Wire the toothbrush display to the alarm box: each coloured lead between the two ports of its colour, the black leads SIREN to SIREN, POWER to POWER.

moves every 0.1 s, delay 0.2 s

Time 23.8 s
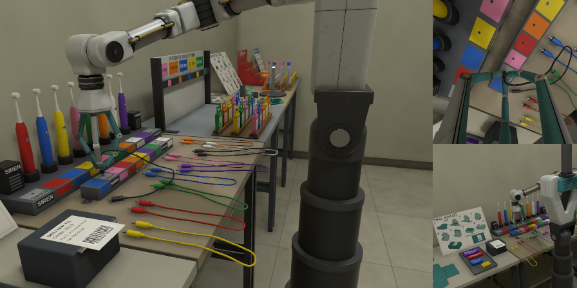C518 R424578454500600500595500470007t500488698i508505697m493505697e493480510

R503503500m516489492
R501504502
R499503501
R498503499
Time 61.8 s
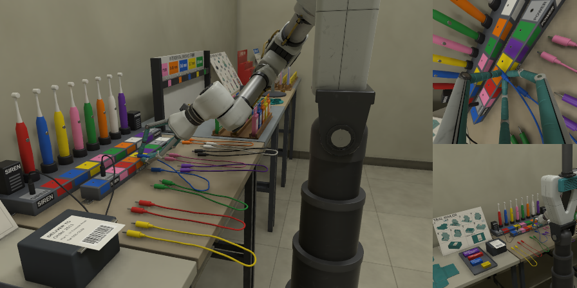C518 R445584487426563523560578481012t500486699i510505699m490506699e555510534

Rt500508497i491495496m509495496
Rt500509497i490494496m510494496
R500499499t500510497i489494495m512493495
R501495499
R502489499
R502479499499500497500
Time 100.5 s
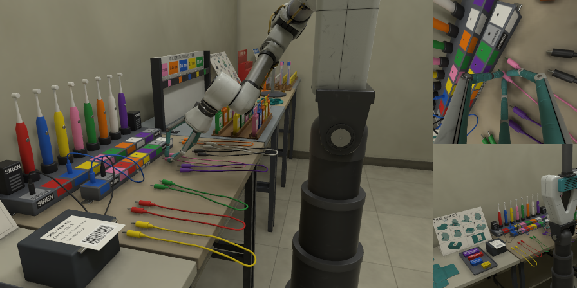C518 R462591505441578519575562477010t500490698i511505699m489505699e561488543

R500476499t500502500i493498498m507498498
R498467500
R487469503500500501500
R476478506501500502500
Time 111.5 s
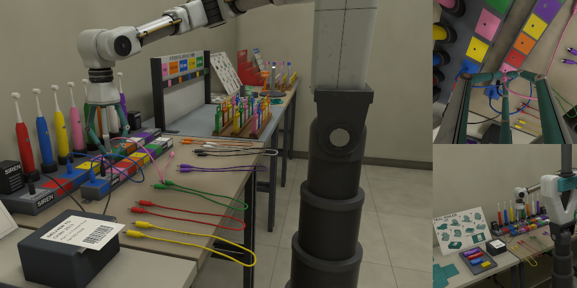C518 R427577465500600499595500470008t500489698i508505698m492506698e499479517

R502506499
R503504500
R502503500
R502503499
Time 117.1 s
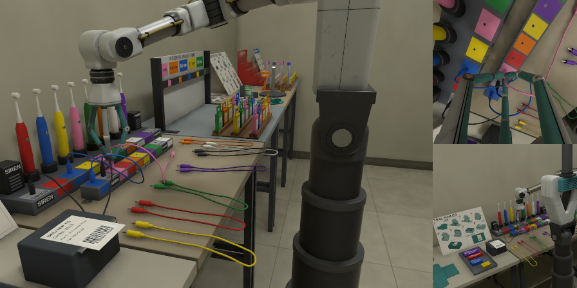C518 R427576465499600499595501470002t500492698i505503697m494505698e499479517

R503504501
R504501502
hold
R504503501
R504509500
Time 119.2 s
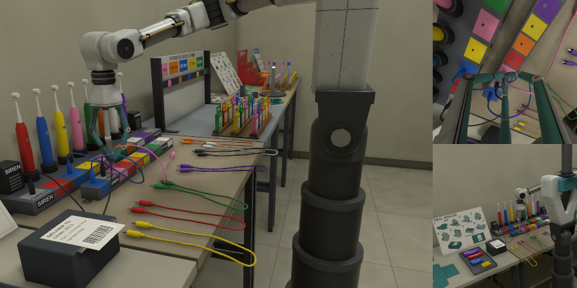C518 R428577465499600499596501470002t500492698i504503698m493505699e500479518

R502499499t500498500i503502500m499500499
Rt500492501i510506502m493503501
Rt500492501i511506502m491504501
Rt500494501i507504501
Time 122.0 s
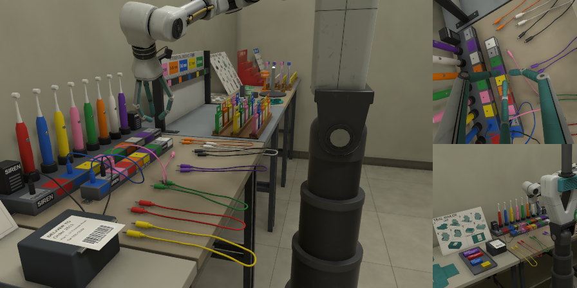C518 R456556494498588547532545417022t500482699i515509699m485509699e512469529

R512541509510517510500
R510541507509515509500
R508532506507511507500
R506522503505507505500
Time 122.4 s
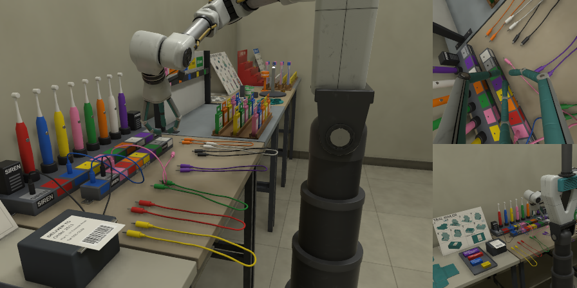C518 R460569499499582557509557418022t500482699i515509699m485509699e510478527

R504511501503504503500
hold
hold
hold
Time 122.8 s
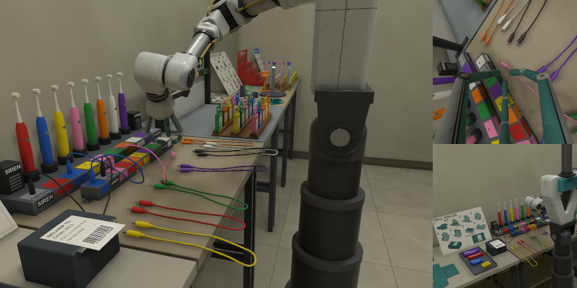C518 R462575500500579561500561421022t500482699i515509699m485509699e509482525

R501502502
R501507507
R502517515500499500500
R502524522
R503528526500498500500
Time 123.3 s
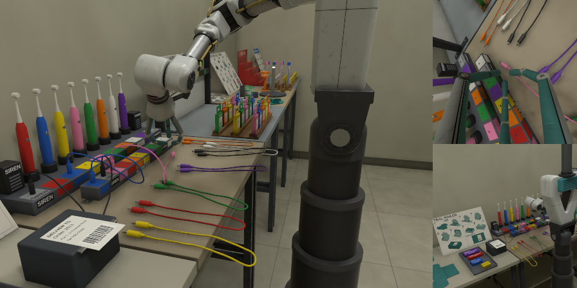C518 R462578503500579561500561421022t500482699i515509699m485509699e511483526

R503526524
R502521518
R502516512501499501500e505503503
R501512508
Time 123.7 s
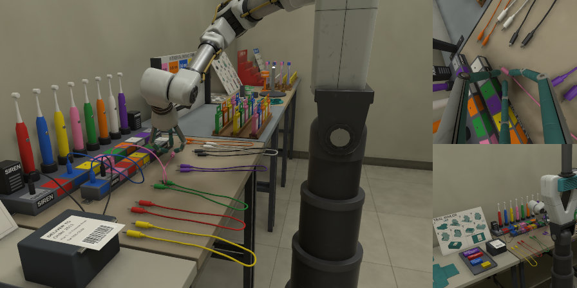C518 R463587511499579561502561421022t500482699i515509699m485509699e515486528

R500509505
R500505502500500500500
hold
hold
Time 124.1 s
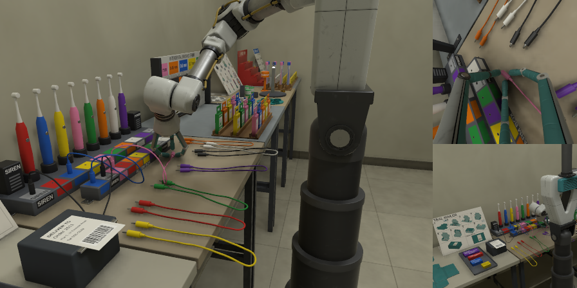C518 R462591514498579562502562421021t500482699i515508699m486508699e515487528

Rt500503500i498500500m502499500
Rt500505500i496499500m504498500
Rt500505500
Rt500502500
Rt500504498i494497498m506497498
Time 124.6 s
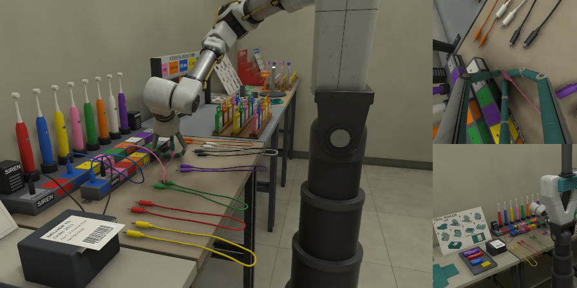C518 R462591514498579562502562421015t500486699i513506699m488506699e515487528

hold
Rt500504499i493497498m507497498
hold
Ri493498498m507498498
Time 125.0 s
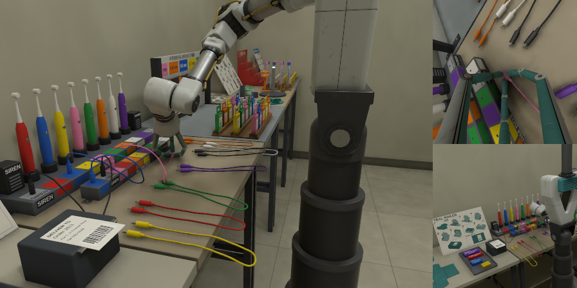C518 R462591514498579562502562421010t500490698i511505699m489505699e515487528

hold
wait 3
R501494499
R501488499
R500476499i492498498m508498498
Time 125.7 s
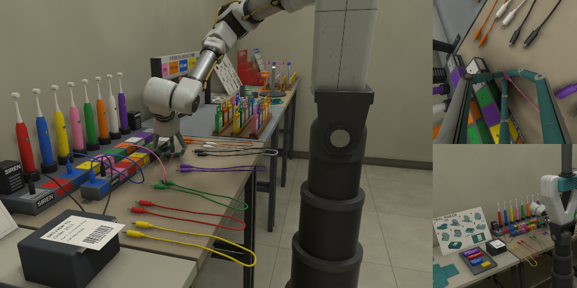C518 R462591514498579562502562421010t500491698i511505699m490505699e515487528

R500467499500499500500t500501500
R500469500500493500500
R500477501500486500500i493499498m507499498
R500488502501481500500t500499500i494500498m506500498
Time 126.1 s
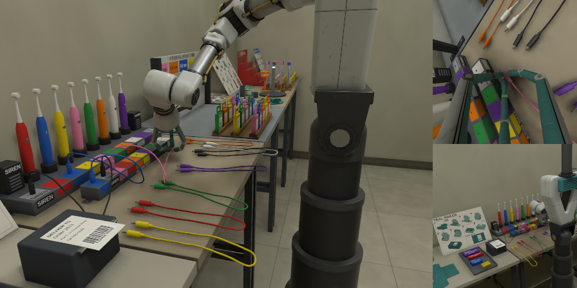C518 R462583514498579561503561421009t500491698i511505699m490505699e517482531

R499494502501479501500t500498500i495501498m505500498
R500498502501478501500i496501499m504500499
R500499502501477501500t500501499i495498498m505498498e532502515
R500500503501477500500t500503499i494496498m507497498e537508515
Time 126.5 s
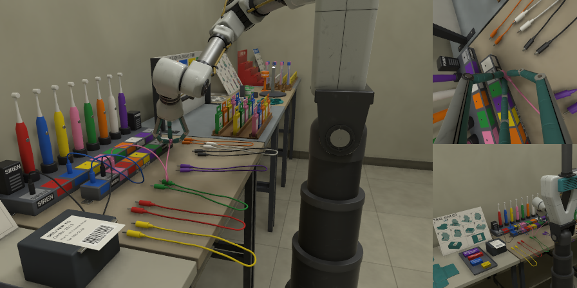C518 R461579515482578559522562425011t500490698i511506699m489505699e524480535

R500500503501477500500e541510515
R499500504501477501500e542508514
R499499503500477501500i493498498e543504513
R499499503500477501500
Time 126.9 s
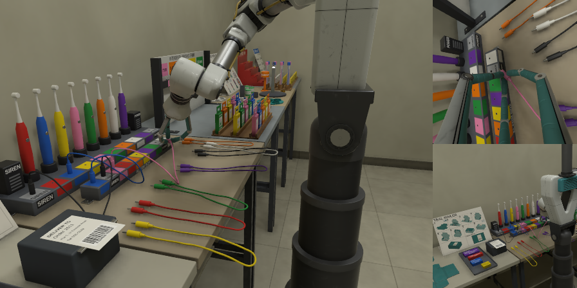C518 R460580516468578554539563433009t500491698i512505699m490504699e536483540

R498498504501477501500i493499498
R498499504501477501500e539495509
R498499504501477501500e541497508
R499500504500477501500
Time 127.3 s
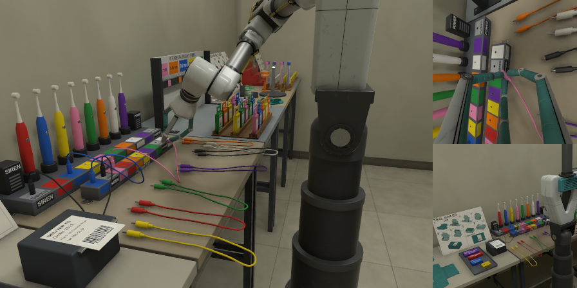C518 R458580517452577542557563448009t500491698i511505699m490504699e549482543

R499500505501477501500
R498499504501478501500
R498499503501480500500
R499499503500485500500
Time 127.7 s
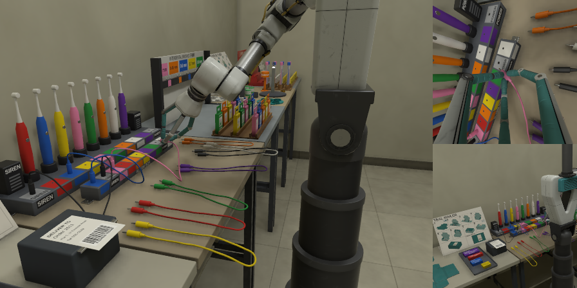C518 R456580518443577530568564464009t500492698i511505699m489504699e560480545

R499498502500490500500m507499497
hold
hold
R501499499500499500500
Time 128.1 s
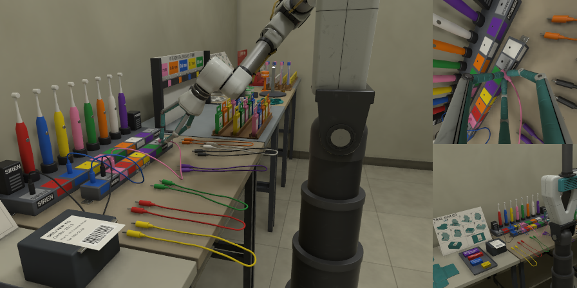C518 R455580518439577520573564476009t500492698i511505699m490504699e565478545

Rm507499498
hold
R500499499t500503499i491497497m509498497
R497501499t500507498i486494495m514495495
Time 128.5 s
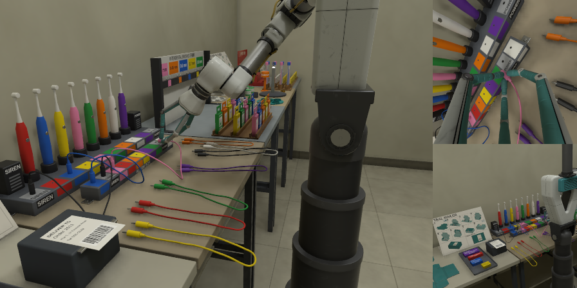C518 R456580518439577519573564477009t500492698i511505699m490504699e566478545

R495503499i484494494m516494494
R495505499
R498505499t500503499i489496496m511496496
R500504499t500499500i498500499m502500499
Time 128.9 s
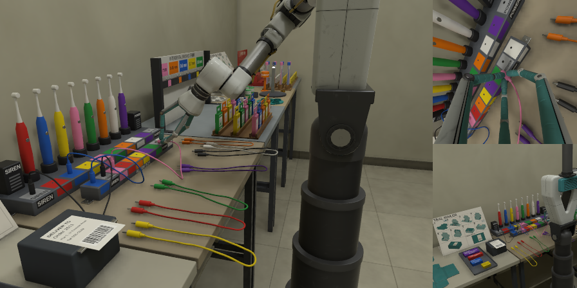C518 R454581518439577519573564477002t500496696i509503698m491502698e564479545

R502504499t500497501i502502501m498503501
R502504499i503503501
R502505499500500501500t500497500i503504501m497504501
R503506499501500505500t500497500i502503500m498503500
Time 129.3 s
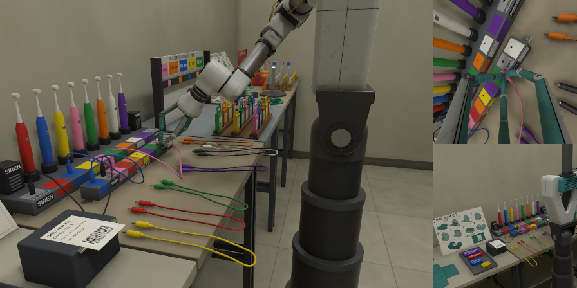C518 R454582518438576519573565478007t500493697i511503698m489503699e564479545

R505507499503500510500i502502500m498503500
R506507498504500513500i501501500
R505506498504500514500i499500500
R503504498503500510500
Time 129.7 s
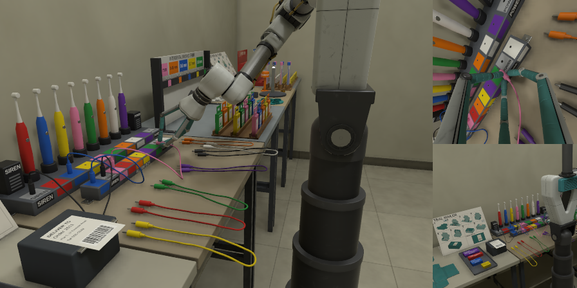C518 R455583518433571521568570479015t500489697i514506698m487506699e565482545

R502503498t500503499m501499500
Rt500504499
Rt500497502i499501501m502501501
Rt500498501i499501500m502501500
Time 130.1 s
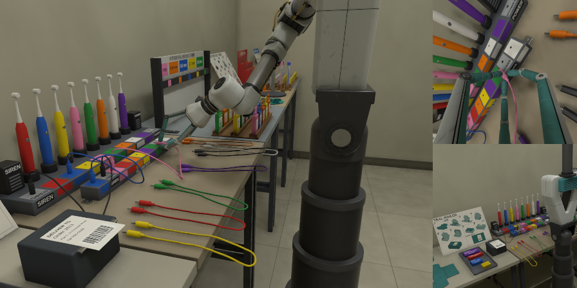C518 R455584518425562523560578482015t500487698i512506698m487506699e566484544

Rt500503499i494497498m507497497
Rt500506498i493496497m507496497
Rt500507498m506496498
hold
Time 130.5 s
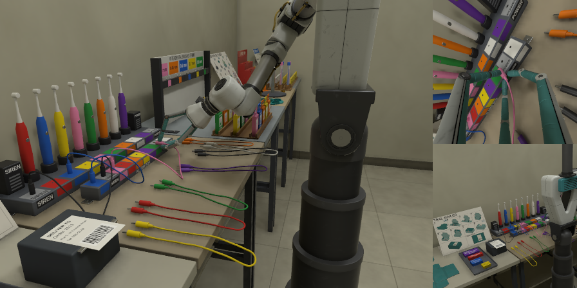C518 R455584518426563523560578481012t500484699i509505698m491506698e566484544

Ri496498499
Rm504497498
R500499499
hold
R500498499
R501495499
R502490498499500500500
R502482498497502498500
R502473498494505496500i496496498m505495498
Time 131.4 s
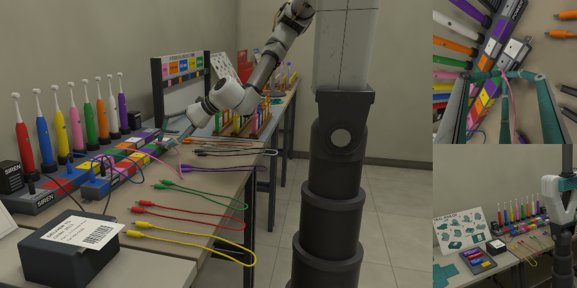C518 R455583518426563523560578481010t500486698i509506698m491506698e567484544

R501463499490509493500t500506499i493495498m507495498
R501455498487511491500t500507498i492495497m509495497
R502450497485512490500t500508497i491494496m510494496
R500450495485513490500t500509497i490494496m511493496
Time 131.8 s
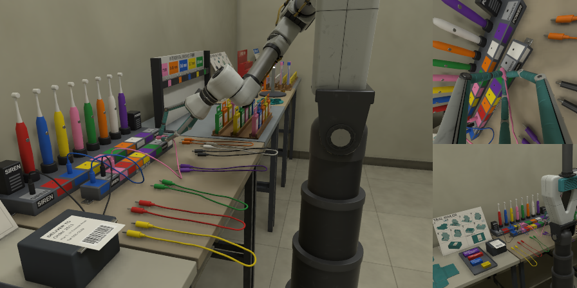C518 R456573518432570522563571468009t500488698i508505698m491505698e571478545

R493458491485514489500t500509497i489493495m512493495
R484469486486515488500e471486502
R472482480488516487500
R463492476490517487500
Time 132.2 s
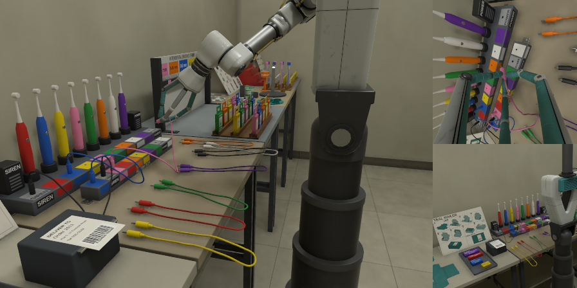C518 R455559517443580519564558449008t500488698i508505698m492505698e569473546

R459498473491517487500
R457499473491518487500
R457500473490518487500
R457499473490518488500
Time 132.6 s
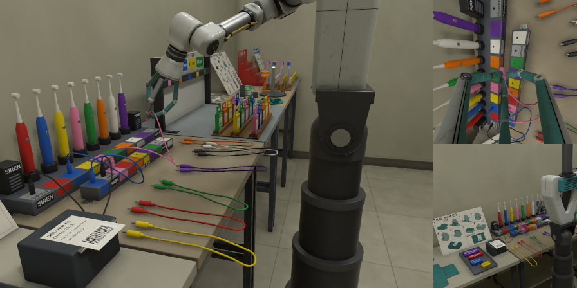C518 R444558509459590517559540430008t500488698i508505698m492505698e544470543

R457500473490518488500
R457500474491517488500
R457501474491517488500
R457501474491517488500e443499462
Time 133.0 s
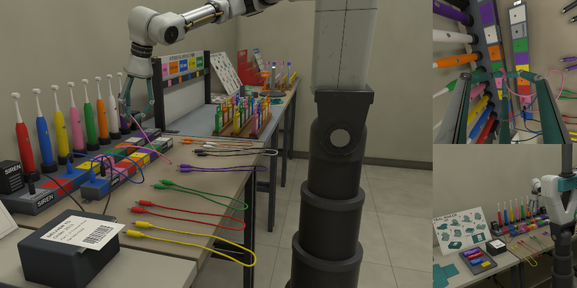C518 R430559500477596513547523415008t500488698i508505698m492505698e521469535

R459501475491517489500
R463500477492515490500
R471499482494512492500
R481499487496508495500
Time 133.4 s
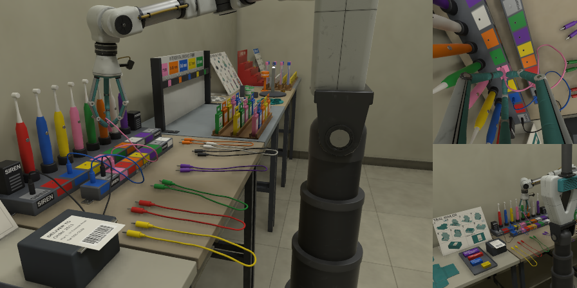C518 R416560491493600505531507405008t500488698i508505698m492505698e502469521

R491499493
R497499497
hold
hold
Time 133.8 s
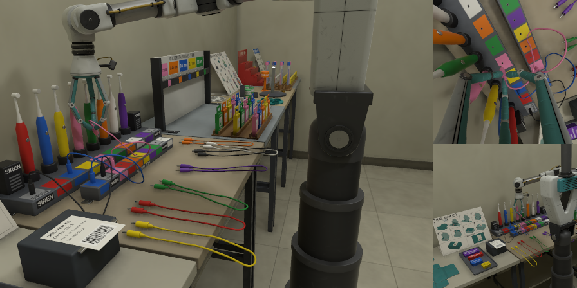C518 R409560487500600500522500402008t500488698i508505698m492505698e496470515

R501499499500500500500
hold
hold
R501503498t500508498i490494496m511493495
R500508497t500506498i492495497m509493496
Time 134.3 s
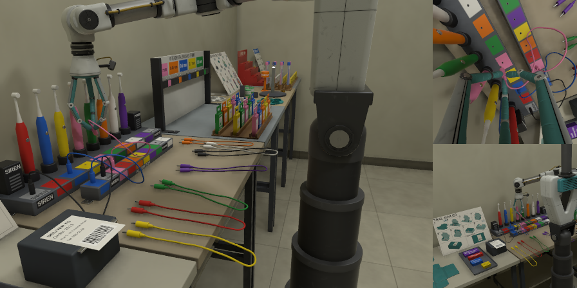C518 R409560487500600500522500402008t500488698i508505698m492505698e496470515

R500518496i493496497m508494496
R499525495t500505498m507495497
R499529494t500505499i494496498
R499528495i495497498m506496498e496514492
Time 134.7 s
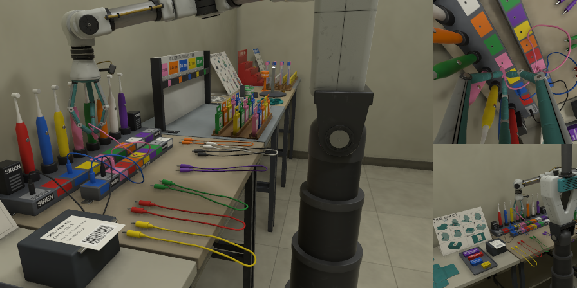C518 R409567486500600500522500402008t500487698i508505698m492505698e495473514

R500523496t500505499e496511493
R500518497
R501513498i495497498
R501508499
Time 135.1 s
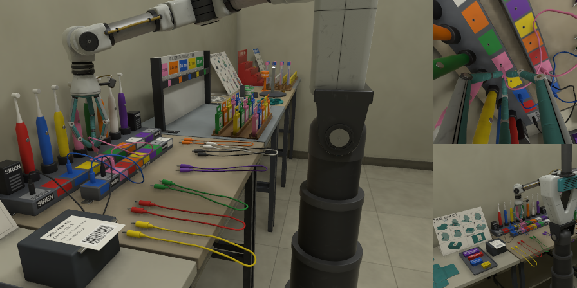C518 R408575485500600500522500402009t500487699i508505698m491505698e494477511

R502503503
R503499506
R503497509
R504498510
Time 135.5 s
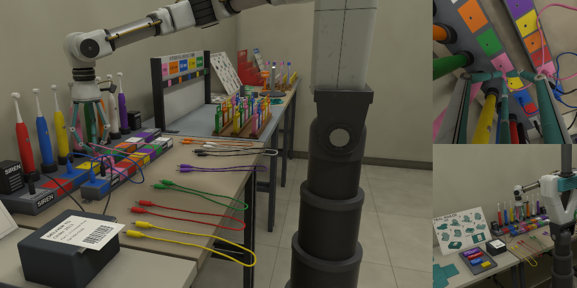C518 R409577486500600500522500402009t500488699i508505698m491505698e494478511

R504499511
R504501510
R503501508
R503502504
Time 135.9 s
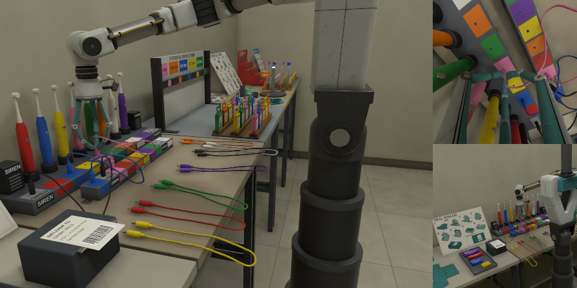C518 R409576490499600500522500402008t500488699i508505698m492505698e495478513

Rt500505498i494497498
Rm506496498
hold
Rt500507498i492496497m508495497
